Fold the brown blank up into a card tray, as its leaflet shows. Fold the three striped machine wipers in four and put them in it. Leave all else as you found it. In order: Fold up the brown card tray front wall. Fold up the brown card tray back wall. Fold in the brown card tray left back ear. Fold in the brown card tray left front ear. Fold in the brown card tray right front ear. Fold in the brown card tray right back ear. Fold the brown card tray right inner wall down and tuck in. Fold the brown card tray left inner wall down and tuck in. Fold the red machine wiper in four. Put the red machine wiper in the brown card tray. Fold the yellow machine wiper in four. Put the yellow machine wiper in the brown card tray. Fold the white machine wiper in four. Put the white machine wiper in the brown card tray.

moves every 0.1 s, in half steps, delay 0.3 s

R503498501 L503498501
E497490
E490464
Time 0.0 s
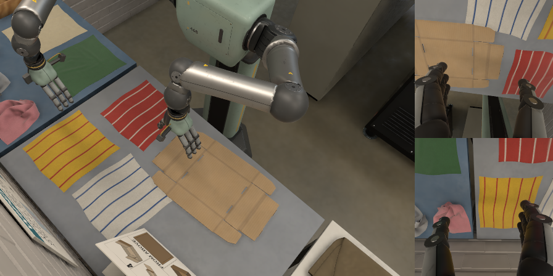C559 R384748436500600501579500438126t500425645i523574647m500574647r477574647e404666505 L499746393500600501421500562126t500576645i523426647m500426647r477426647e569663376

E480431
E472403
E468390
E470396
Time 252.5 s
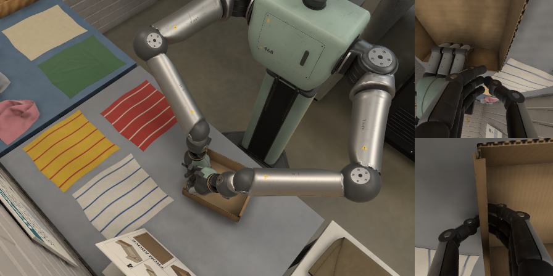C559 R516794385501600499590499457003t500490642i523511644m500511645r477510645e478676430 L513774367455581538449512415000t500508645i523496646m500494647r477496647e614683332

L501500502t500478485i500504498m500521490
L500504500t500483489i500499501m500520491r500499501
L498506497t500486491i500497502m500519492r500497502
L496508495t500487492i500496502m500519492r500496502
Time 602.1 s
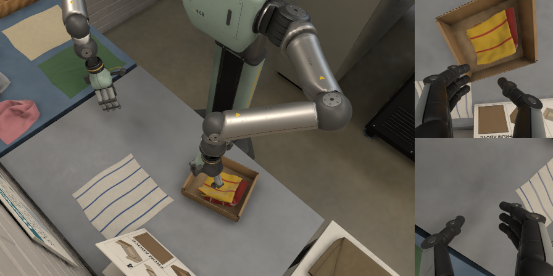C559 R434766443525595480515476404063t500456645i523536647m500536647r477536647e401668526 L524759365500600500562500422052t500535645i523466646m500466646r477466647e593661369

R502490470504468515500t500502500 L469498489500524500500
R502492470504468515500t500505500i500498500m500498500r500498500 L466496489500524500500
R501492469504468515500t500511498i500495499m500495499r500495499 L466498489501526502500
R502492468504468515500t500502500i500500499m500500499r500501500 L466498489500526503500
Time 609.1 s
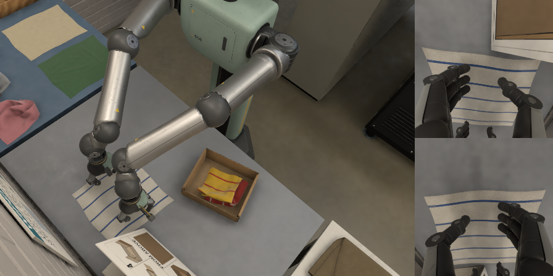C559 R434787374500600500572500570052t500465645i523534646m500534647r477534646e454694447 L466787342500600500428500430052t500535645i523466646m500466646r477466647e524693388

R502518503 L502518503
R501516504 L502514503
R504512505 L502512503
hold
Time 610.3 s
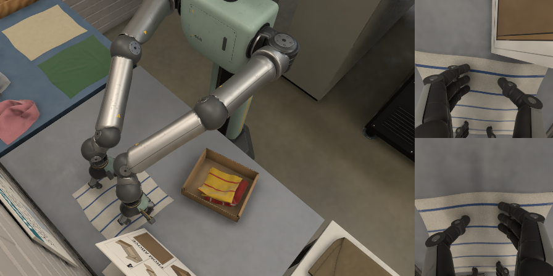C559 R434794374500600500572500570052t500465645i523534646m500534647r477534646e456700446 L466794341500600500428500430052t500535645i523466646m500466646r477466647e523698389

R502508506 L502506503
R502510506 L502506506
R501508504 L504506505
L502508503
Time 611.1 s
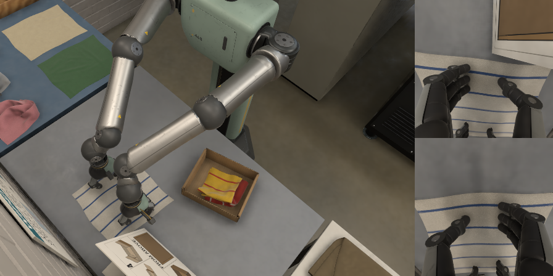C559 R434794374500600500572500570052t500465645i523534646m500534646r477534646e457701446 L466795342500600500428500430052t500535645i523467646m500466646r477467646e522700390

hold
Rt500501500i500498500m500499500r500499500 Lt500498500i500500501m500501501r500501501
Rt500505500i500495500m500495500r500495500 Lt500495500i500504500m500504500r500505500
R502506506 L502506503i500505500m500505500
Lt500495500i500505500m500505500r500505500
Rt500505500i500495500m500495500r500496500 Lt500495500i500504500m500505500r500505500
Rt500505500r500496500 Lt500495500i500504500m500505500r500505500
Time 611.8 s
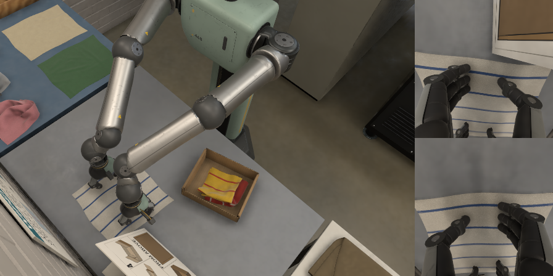C559 R434794374500600500572500570051t500465645i523533646m500533646r477533646e457701445 L466795342500600500428500430050t500534645i523467646m500467647r477467647e522700390

Ri500496500m500495500r500496500 Lt500495500i500504500m500505500r500505500
Rt500505500i500496500m500496500r500496500 Lt500495500i500504500m500505500r500505500
Rt500505500i500496500m500496500r500496500 Lt500495500i500504500m500504500r500505500
Ri500496500m500496500r500496500 L502504503t500495500i500504500m500504500r500504500
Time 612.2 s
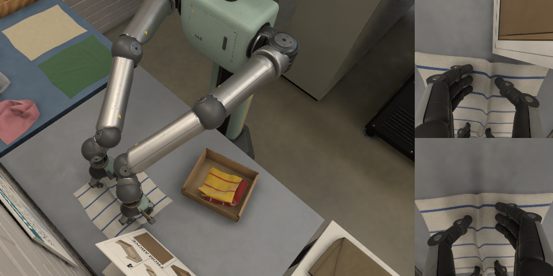C559 R434794374500600500572500570041t500470645i523528646m500528646r477528646e456700446 L466795342500600500428500430039t500529645i523472646m500473646r477473646e522700390

Rt500504500i500496500m500496500r500496500 Lt500495500i500504500m500504500r500504500
Rt500504500i500496500m500496500r500496500 L502506503t500495500i500504500m500504500r500504500
R502508506t500504500m500496500r500496500 Lt500495500m500504500r500504500
Rt500504500i500496500m500496500r500496500 Lt500496500i500503500m500504500r500504500
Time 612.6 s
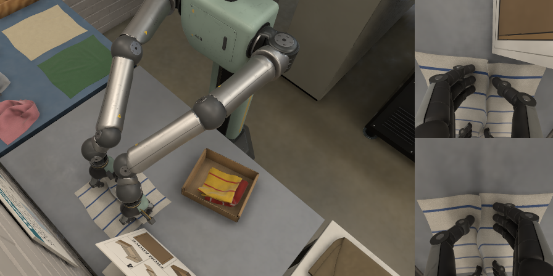C559 R434794374500600500572500570033t500473645i523525646m500524646r477524646e456700446 L466795342500600500428500430030t500525645i523476646m500477646r477477646e522700390

R502506506t500504501i500497501m500496501r500496501 Lt500496501i500503501m500504501r500504501
Rt500504501i500497501m500496501r500496501 Lt500496501i500503501m500504501r500504501
Rt500504500i500496500m500496500r500496500 Lt500496500i500503500m500504500r500504500
R502508506t500505500i500495500m500495500r500495500 Lt500494500i500505500m500505500r500505500
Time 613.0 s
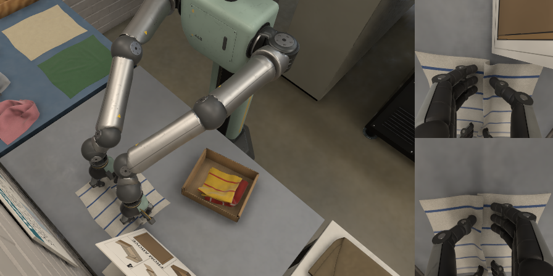C559 R434794374500600500572500570024t500478644i523521646m500519646r477519646e456700446 L466795342500600500428500430020t500519645i523480646m500482646r477482646e522700390

Rt500505500i500495500m500495500r500494500 Lt500494500m500505500r500505500
Rt500505500i500496500m500495500 Li500504500m500505500r500505500
Rt500505500i500496500m500495500r500495500 L504506505t500495500i500504500m500505500r500505500
Rt500505500i500496500m500495500r500494500 Lt500494500i500504500m500505500r500505500
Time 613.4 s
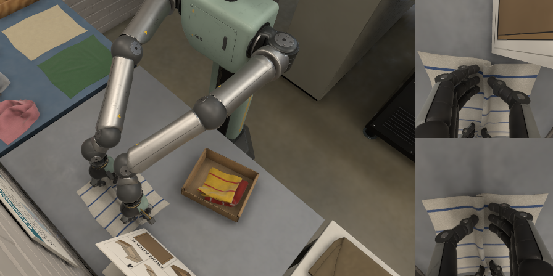C559 R434794374500600500572500570016t500482645i523516646m500515647r477515647e456700446 L466795341500600500428500430012t500515645i523484646m500486647r477487647e522699390

R502506506t500505500i500496500m500495500 Li500504501m500505500r500505500
Rt500505500i500495500m500494500r500494500 Lt500494500i500504501m500506500r500506500
Rt500505500i500495500m500494500r500494500 Lt500499500i500505500m500506500r500506500
Rt500505500i500495500m500494499r500494499 Li500506499m500502499r500505499
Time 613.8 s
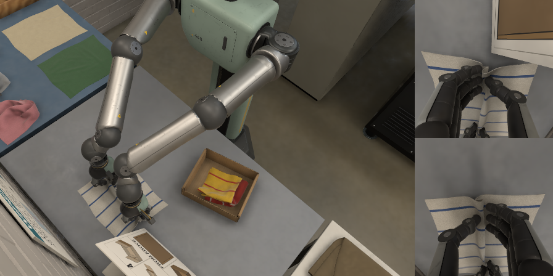C559 R434794374500600500572500570007t500486645i523512646m500511647r477509647e456700446 L466795342500600500428499430002t500510645i523489646m500490647r477492647e522699390

Rt500506500i500495500m500493499r500494499 Lt500500499i500506500
Rt500501499i500495500m500497499 Li500505500r500502500
Ri500495500 Lt500498500i500503500m500501500r500501500
Rt500507497i500498499m500495498r500495498 Lt500492497i500502499m500505499r500503499
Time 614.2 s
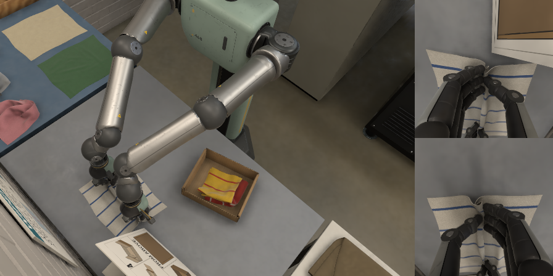C559 R435794374500600500572500570001t500489646i523507647m500508648r477505648e456700446 L466795342500600500428499430000t500508646i523493647m500493648r477498647e522699390

R501506507t500513495i500496498m500492497r500492497 L504504502t500486494i500504497m500508497r500506497
R499500506t500519492i500494496m500490496r500490495 L505498503t500483491i500507496m500510496r500509496
R499492506 L504490505
R502484506m500489495 L505482503
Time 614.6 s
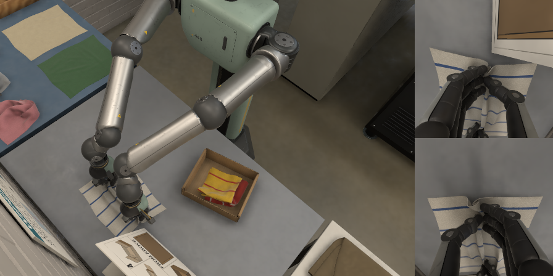C559 R435794374500600500572500570000t500489645i523502647m500506647r477503648e456700446 L466795342500600500428499430000t500508645i523497647m500493647r477499647e522699390

R503476508 L504476505
R503474508 L504474505
R502476506m500486494r500499500 L502476506t500489494
R501478504 L502476506
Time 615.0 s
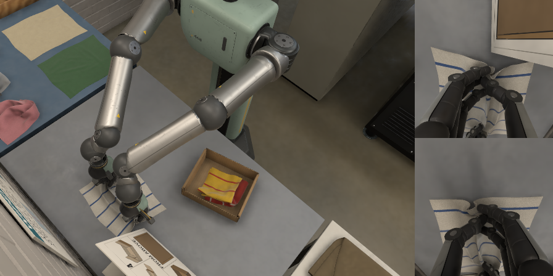C559 R434793373500600500572500570000t500497643i523497643m500508648r477494643e456699446 L466794341500600500428500430000t500502643i523503643m500491648r477506644e523698389

R501480504 L504480505
R502484506i500499500 L504484505
R502490506t500502499i500504502m500492496r500508502 L504488505500500497500
Lt500498499i500495502m500508497r500492502
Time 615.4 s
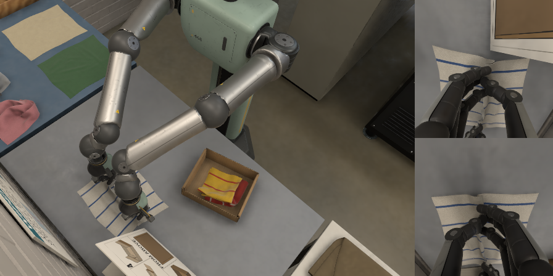C559 R434788374500600500572500570000t500498643i523496643m500509648r477493643e455695446 L465788342500600500428500430000t500502643i523504643m500490648r477507643e524694389

Rm500491497r500507502 L501498504500500500500
R502498506t500508496i500499500m500489496r500501500 Lt500498499
Rt500510495i500497499m500488495r500497499 L505498503t500493497i500500501m500510496r500499500
Rt500509495i500498499m500488495r500498499 Lt500491495i500502499m500511495r500502499
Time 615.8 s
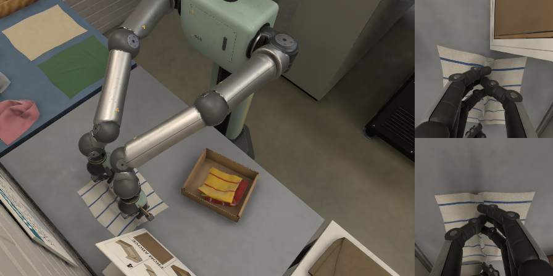C559 R434786373500600500572500570000t500497643i523499644m500509648r477498644e455694446 L465786342501600500428501430000t500502643i523503643m500490648r477506643e523693390

Rt500507497i500500499m500489496r500499500
Rt500505498i500501501m500490496r500501501 Lt500493497i500501500m500510496r500501500
Rt500506497i500501500m500489495r500501500 Lt500492496i500501500m500511496r500501500
Rt500505497i500501501m500490496r500501500
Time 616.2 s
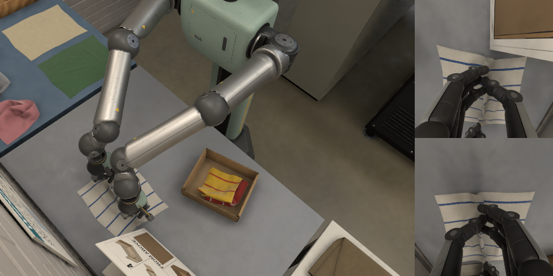C559 R435786373500600500572500570000t500498643i523498644m500509648r477498644e455694446 L465786342500600500428501430000t500503643i523501645m500491648r477501644e523693389

Rt500504498i500501500r500501500 Lt500495497i500499500m500510496r500499500
Rt500506497i500501500m500489496r500499500 Lt500496498m500509496r500498500
Rt500507497i500499500 Lm500510496
Rt500508496m500488495 Lt500493497i500501500m500511496r500500499
Rt500506497i500499500m500489496r500501500 Lt500491495m500512495r500502499
Rt500504498i500501500m500490496 Lt500491496
Rt500503498 Lt500493497m500511496r500500501
Rt500504498 Lt500494497i500499500
Rt500507497i500499500m500489496r500499500 Lt500496498i500498500m500510496r500498501
Rt500508496m500488495 Lt500497499i500497501m500509497r500498501
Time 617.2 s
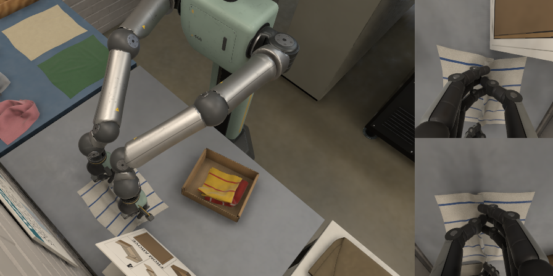C559 R435786373500600500572500570000t500497643i523499644m500509649r477499644e455694446 L465786342501600500428501430000t500502643i523502644m500490648r477502644e523693389

Rm500489495 Lt500496498i500498500
Rt500504498i500501500m500490496r500501500 Lt500495497i500500501m500510496r500499500
Lt500496498i500500501m500509496
Lt500495498i500501500m500510496
Rt500506497i500499500m500489496r500499500
Rt500507496m500489495 Li500500499
Lt500496498m500509497
Rt500505497i500501500r500501500
Rt500506498i500501500r500501500 Lt500495497m500509496
Rt500506497i500500499r500500499
Rt500508496i500499499m500488495r500498499 Lm500510496r500501500
Rt500507496i500499500r500499500 Lt500493497i500501500m500511496r500502500
Rt500508496r500499500 Lt500492496i500502499r500502499
Lt500493497i500501500r500501500
Rt500507497m500489495 Lt500496498i500499500m500509496r500499500
Rt500506497i500501500r500501500 Li500499501
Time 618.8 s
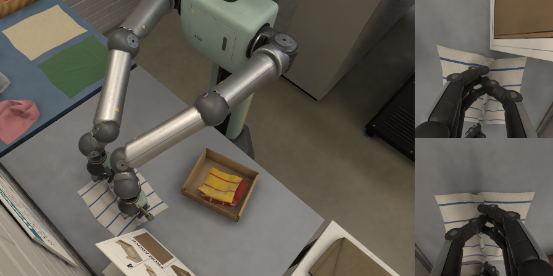C559 R435786373500600500572500570000t500498643i523498644m500509648r477498644e455694446 L465786342501600500428501430000t500502643i523500645m500490648r477501645e523693389

Rt500505497
Rm500489496 Lt500495497m500510496
Rt500507496i500499500m500488495r500499500 Li500501500
Rt500509496m500487495
Rt500509495i500498499 Lt500494497i500501499r500501500
Rt500507497i500499500m500488495 Lm500511496
Rt500504498i500501501m500489496r500501501
Ri500502501
Rt500503499m500490496r500502501
Rt500503499i500502500 Lm500510496
hold
Rr500501500
Rt500504498m500490496
hold
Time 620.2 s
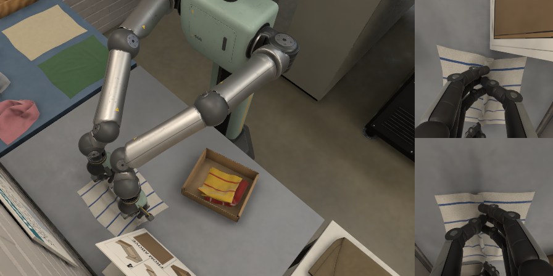C559 R435786373500600500572500570000t500497643i523499645m500510649r477499645e455694446 L465786342501600500428501430000t500502643i523501644m500490648r477501645e523693389

Rt500505497i500499500m500489496r500499500
hold
Rt500506497
Rt500505498
Rm500490496
Rt500504498i500501500r500501500
Rt500503498m500491496
hold
Rt500505497i500499500m500489495r500500499
Rt500508496i500498499m500488495r500498499
Rt500510495i500497499m500488495r500497499
Rm500487495
Rt500508496i500499500m500488495r500499500
Rt500505498i500501501m500489496r500502501
Rt500503499i500502501m500490496
Ri500502501
Rt500502499i500502501m500491496r500502501
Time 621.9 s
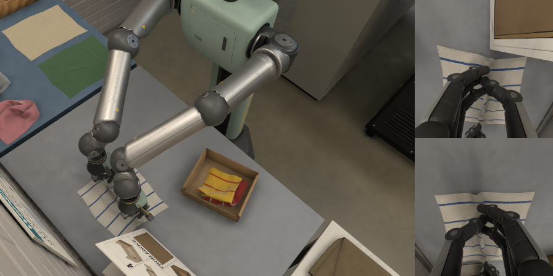C559 R435786373500600500572500570000t500498643i523498644m500510649r477498644e455694446 L465786342501600500428501430000t500502643i523501644m500490648r477501645e523693389

hold
hold
Rt500504498m500491496
Rm500490496
hold
Rt500505498
hold
hold
Rt500504498m500491496
Rt500503498
hold
Rt500504498m500490496
Rt500506497i500499499m500489496r500499499
Rt500507497r500498499
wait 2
Rt500505497m500489495r500501500
Rt500504498i500501500m500490495
hold
Rt500507497i500499500m500488495r500499500
Rt500509495i500498499m500487495r500498499
hold
Rt500506497i500500501m500488495r500500499
Rt500506497i500500501
Rt500507497i500500501r500500501
Rt500506497i500500499r500500501
Rt500505498r500500501
Rt500503499i500502500m500490496r500502501
Rt500504498i500501501m500489496r500501500
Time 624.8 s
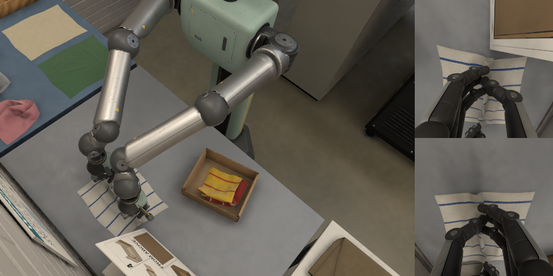C559 R435786373500600500572500570000t500498643i523498645m500510649r477498644e455694446 L465786342501600500428501430000t500502643i523501644m500490648r477501645e523693389

Rt500504498i500501501
hold
Rt500503498m500490496r500501500
hold
Rt500504498m500489496
Rt500507497i500499499m500488495r500499500
Rt500507496
Rt500507497
Rt500506497m500489495
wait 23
R498496507t500503498i500503501m500491496r500503500 L505498503t500497498i500497501m500507496r500497500
Rt500489501i500515503m500504498r500515502 L505496503498500501500t500510501i500485503m500496498r500485502
R498496507t500475502i500526503m500517498r500525502 L505498503t500521502i500475503m500482499r500475502e498510501
R501498507t500471502i500529502m500516499r500529502 Lt500526502i500472502m500484499r500472502e492518506
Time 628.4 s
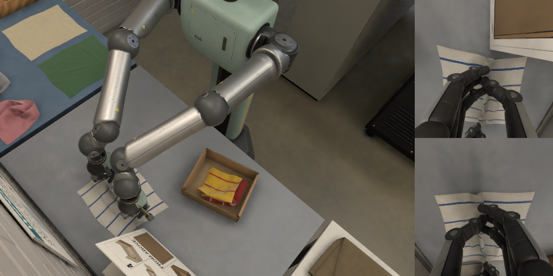C559 R435786374500600500572500570000t500498643i523498644m500510649r477499644e455694446 L465786342501600500428501430000t500502643i523501644m500490648r477501645e523693389

R502502506i500522501m500519500r500520501 L505502503t500524501i500479500m500482500
R501504504t500486500i500512500m500511500r500512500 L504504505r500488500
R501504504 L504506505
R502506506 L504508505
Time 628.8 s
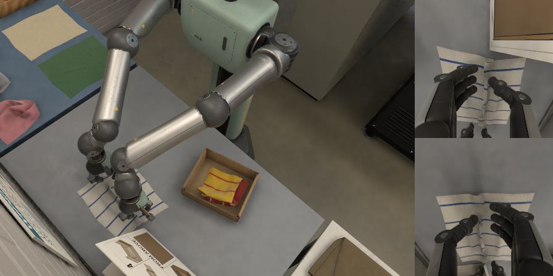C559 R434785374500600500572500570029t500477645i523523647m500523647r477523647e454693447 L466786341500600500428500430027t500521645i523477647m500477647r477477647e524694389

R502512506 L504510505
R502516506 L504514505
R502518506 L504518505
R502518506 L504518505
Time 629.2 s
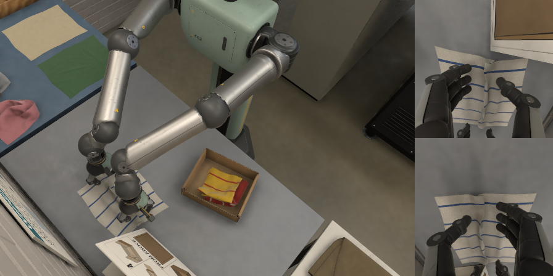C559 R434787374500600500572500570046t500467645i523531647m500531647r477531647e455694447 L466788341500600500428500430046t500532645i523469647m500469647r477469647e524695389

R501516504 L504516505
R501512504 L502512503
R502508506 L502508503
R502504506
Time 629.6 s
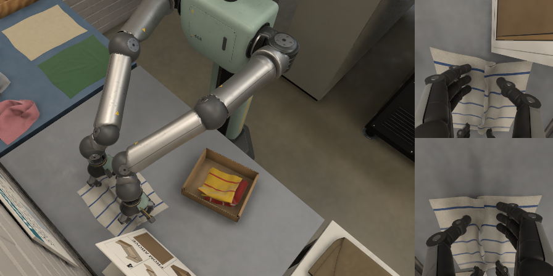C559 R434791374500600500572500570047t500467645i523531647m500531647r477531646e455697446 L466792342500600500428500430047t500533645i523469647m500468647r477469647e523697389

L505500506
hold
L504498505
hold
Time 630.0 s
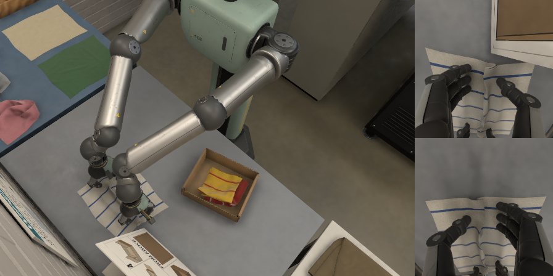C559 R434793374500600500572500570047t500467645i523531647m500531647r477531646e456699446 L466794341500600500428500430047t500533645i523469647m500468647r477469647e523699390

hold
R501502507 L504500505
R502504506 L504504505
R502506506 L504504505
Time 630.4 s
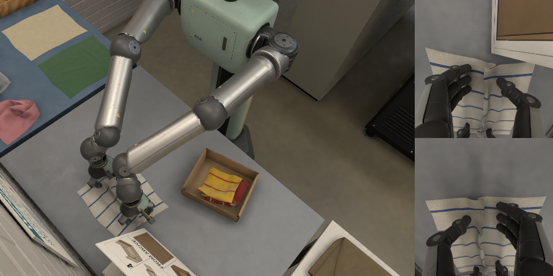C559 R434793374500600500572500570047t500467645i523531647m500531647r477531646e456699446 L466794341500600500428500430047t500533645i523469647m500468647r477469647e523699389

R502506506 L504504505
R502506506 L505504503
L504506505
R501506504i500501500m500501500 Lr500499500
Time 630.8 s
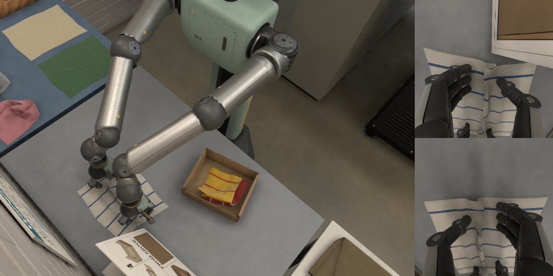C559 R434794374500600500572500570047t500467645i523531647m500531647r477531646e456700446 L466795341500600500428500430047t500533645i523469647m500468647r477469647e522700390

hold
hold
Rt500496500i500505500m500505500r500504500 Lt500504500i500495500m500496500r500495500
Rt500491500i500510500m500510500r500508500 L502504503t500508500i500491500m500491500r500490500
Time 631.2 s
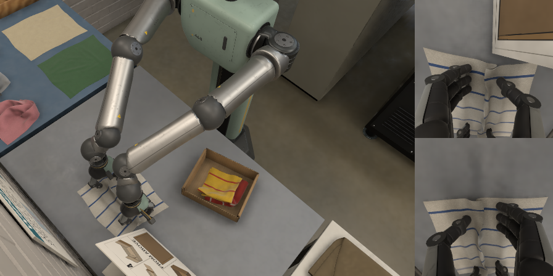C559 R434794374500600500572500570046t500467645i523531646m500531647r477531646e456700446 L466795342500600500428500430046t500533645i523469646m500469646r477469646e522701390

Rt500486500i500515500m500515500r500513500 Lt500513500i500486500m500486500r500486500
Rt500482500i500519500m500518499r500517500 Lt500517499i500482500m500482500r500482500
Rt500480499i500520500m500520499r500519499 Lt500519498i500480499m500480499r500480499
Rt500480498i500520499m500520498r500520498 Lt500513499i500479498m500479498r500479498
Rt500484498i500516499m500507500r500515498 Lt500509500i500480498m500480497r500480498
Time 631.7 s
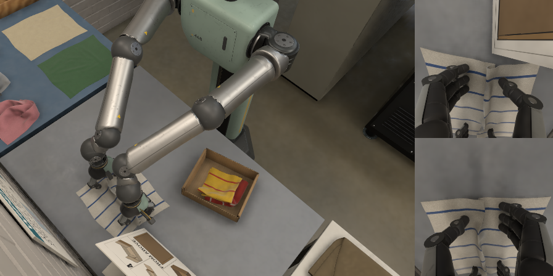C559 R434794374500600500572500570055t500463645i523535646m500536646r477535646e456700446 L466795342500600500428500430054t500537645i523465646m500465646r477465646e522701390

R502504506m500498501r500503500 Lt500508501i500481498m500481498r500482498
R502504506i500504499m500493501r500494501 Lm500490499r500487498
Rt500505501i500502500m500497501r500495501 L505502503t500506501i500498501m500504502r500500501
Rt500516502i500493502m500494502r500495502 Lt500505500i500509502m500510502r500509502
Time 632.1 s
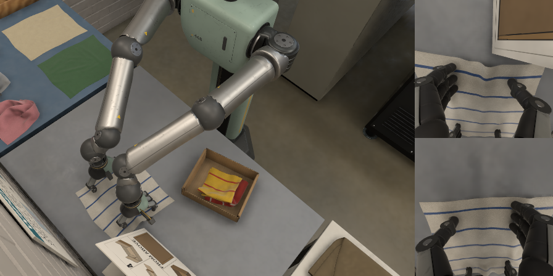C559 R434795374500600500572499570101t500440644i523559646m500559645r477559645e456701446 L466796342500600500428500430098t500555644i523439645m500440645r477439645e522701390

R498506504t500524502i500489503m500492502r500493502 Lt500499501i500506503m500506503r500507503
Rt500526500i500486502m500489501r500490501 L502504503t500491501i500507503m500506503r500507503
R501508504501500502500 Lt500483501i500508502m500507502r500508502
Lt500480500i500511502m500510502r500511502
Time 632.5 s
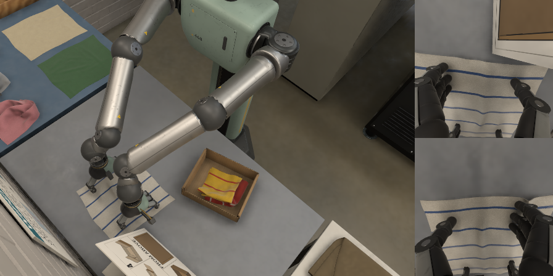C559 R434795374501600500572499570101t500439643i523563645m500557646r477556646e456701446 L466796342500600499428499430110t500560645i523429644m500433645r477430644e522701390

R501508504 Lt500483500
R501506504t500501500 L502506503
Rt500504500i500490500m500492500r500493500 Lt500494500r500504501
Rt500502500i500491500m500493500 L501506502t500498500i500503501
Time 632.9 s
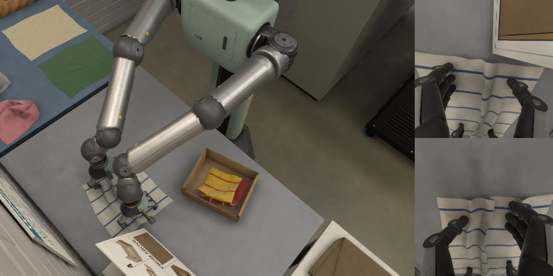C559 R434794374500600501572500570067t500463644i523552647m500548647r477548647e457701445 L466795342500600500428500430094t500551646i523438647m500440647r477439647e522701390

Rt500501501r500495500 L501504502t500502500i500501500m500502500r500501500
Rt500501500i500494500m500496500r500496500 Lt500504500m500501500
Lt500506499i500500499m500500499r500500499
R500504503r500497500 Lt500506499r500499499
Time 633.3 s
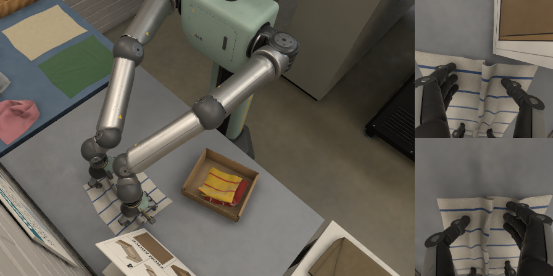C559 R434794374500600501572499570060t500466644i523547647m500543647r477544647e457701445 L466795342500600500428500430082t500542646i523442648m500443648r477443648e522701390

Rm500498500 Lt500505500
Rt500499500 Lt500504500
hold
Lt500503500i500500501
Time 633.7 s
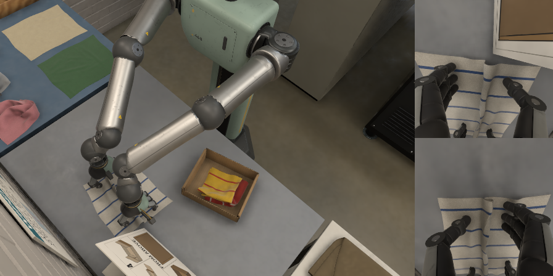C559 R434794374500600501572499570056t500466644i523543647m500540647r477541647e457701445 L466795342501600500428501430086t500546645i523441647m500443647r477442647e522701390

R501506504 Li500499500m500499500
L502504503
Rt500499501
hold
R500504503 Lt500501500r500499500
L501504502
Rm500499500
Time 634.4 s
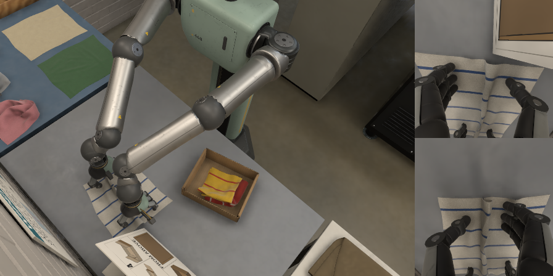C559 R434794374500600501572499570056t500466645i523543646m500539647r477541647e457701445 L466795342500600500428500430092t500551645i523440647m500442647r477442647e522701390

Ri500498500
hold
R502504506497500502500 L502502503497500502500
R502502506494500505500r500498500 L504500505493500508500t500501500
R502500506490500510500 L505498503489500511500
R504500505485500517500t500493500i500497500m500501500r500499500 L505498503484500515500t500510499i500501500m500499500
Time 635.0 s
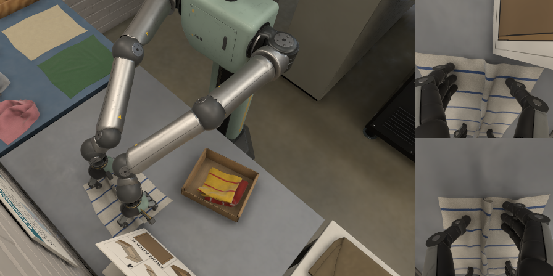C559 R434794374500600501572500570055t500466645i523542646m500539647r477540647e457701445 L466795342500600500428500430092t500551645i523439647m500441647r477441647e522701390

R505500506481500518500t500490500i500501501m500505500r500503500 L505498503484500518500i500502500
R502500506481500518500t500487500i500505501m500510500r500508500 L505500503482502519500
R501502504484500518500t500487500i500511501m500515500r500513500 L505502503482502519500t500504500
R504504505484500518500t500489500i500514501m500517500r500516500 L505502503482500519500
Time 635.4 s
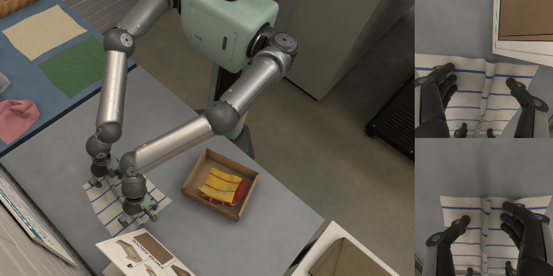C559 R434794374493600494571509570057t500465645i523541646m500539646r477540646e449695449 L466794342494600493429491430094t500553645i523439646m500441647r477441646e532695382

R505508506482500516500i500515500m500515500r500515500 L505504503482500519500i500502501
R506510508484500515500i500514499m500514499r500513499 L504506502481500518500
R507514509489500511500i500513499 L504508502486502514500r500500501
R509516511495502507500i500512499 L504512505i500503501
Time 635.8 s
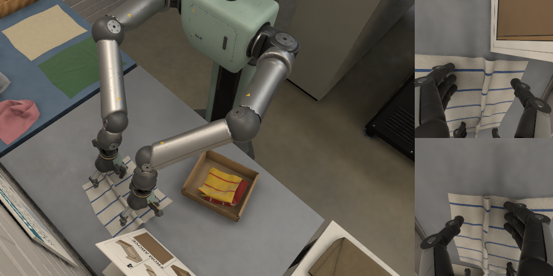C559 R434791375481596482569526567079t500451645i523545647m500547646r477548647e441689454 L467791343482597482431475432103t500561645i523440646m500441646r477440646e546691375

R510518515m500509499 L505514506497504505500
R511518517498504504500 L506512508
R512516521r500505500 L507510509495504504500m500498500
R515516522498504501500m500507500r500504500 L507510512497504502500i500499501m500497500r500496500
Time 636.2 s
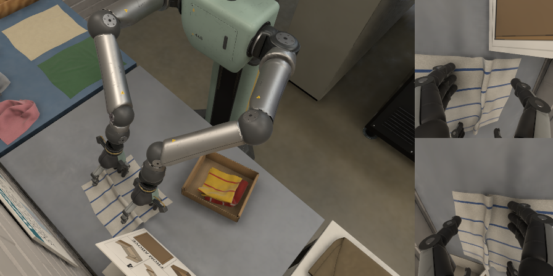C559 R435790375474593475568536564089t500447645i523551647m500554646r477554646e438687456 L468790344474593475433464435103t500561645i523441646m500441647r477441647e552690373

R513516523498504501500m500506500 L508510514498506501500i500498500r500495499
R515516522498504504500m500505500r500502500 L510512515498506501500i500497500m500496500r500494499
R514516524498504504500m500505500 L510512515498504501500i500496500m500496500r500493499
R514516527500506503500m500504500r500501500 L508512517498506501500i500495499m500495500r500493499
